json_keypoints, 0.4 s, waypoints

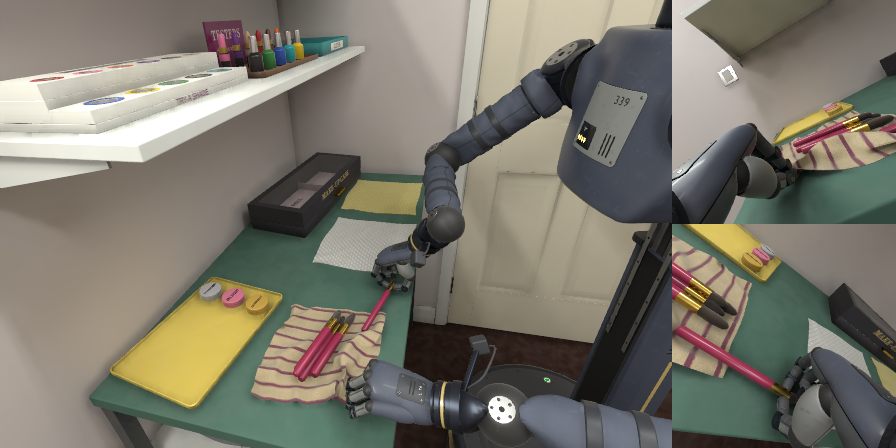R 463 -34 461, 0 0 -100, 88 -47 0, 1, tips 17 34 106, 19 56 108, 7 45 63, -10 43 56, -22 42 51. L 538 250 488, 58 -31 -75, -77 11 -63, 0, tips 14 -41 125, 21 -46 124, 4 -48 126, -13 -47 122, -27 -49 109. Base. Camera 524 623 1021, 8 -86 -50, -100 -6 -6
{"right": {"points": [462.4, -34.4, 580.7, 453.2, -29.4, 460.6, 472.0, -39.3, 460.7], "thumb": [17.4, 34.3, 106.1], "index": [18.5, 56.0, 107.8], "middle": [6.7, 45.1, 62.7], "ring": [-10.4, 43.0, 56.1], "little": [-22.0, 41.9, 50.8]}, "left": {"points": [468.6, 286.9, 578.0, 530.7, 251.2, 481.2, 546.0, 249.0, 493.9], "thumb": [14.0, -40.8, 124.8], "index": [21.5, -46.4, 124.3], "middle": [4.0, -48.1, 126.4], "ring": [-12.9, -47.2, 121.6], "little": [-27.1, -49.2, 109.4]}, "base": [0.0, 0.0, 0.000]}

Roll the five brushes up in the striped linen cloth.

{"right": {"points": [463.4, -35.9, 583.5, 454.6, -29.8, 463.5, 472.3, -39.1, 463.4], "thumb": [19.3, 46.3, 100.2], "index": [21.5, 43.9, 100.8], "middle": [6.6, 44.4, 63.1], "ring": [-10.7, 43.4, 56.0], "little": [-21.4, 41.1, 51.4]}, "left": {"points": [468.8, 287.3, 577.7, 530.9, 251.6, 480.9, 546.2, 249.4, 493.6], "thumb": [17.8, -66.4, 113.6], "index": [19.2, -34.4, 118.6], "middle": [4.8, -40.1, 122.0], "little": [-27.1, -49.6, 109.4]}, "base": [0.0, 0.1, 0.000]}
